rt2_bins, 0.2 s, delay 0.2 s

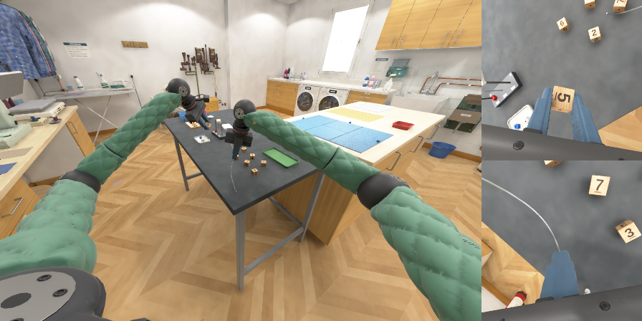R 716 314 980, -2 21 -98, 36 -91 -20, 0. L 807 508 1070, 49 -23 -84, -87 -9 -48, 24. Camera 146 42 1347, 78 33 -53, 39 -92 0

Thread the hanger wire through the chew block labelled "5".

0 119 126 139 145 131 148 255 122 124 138 142 130 102 254
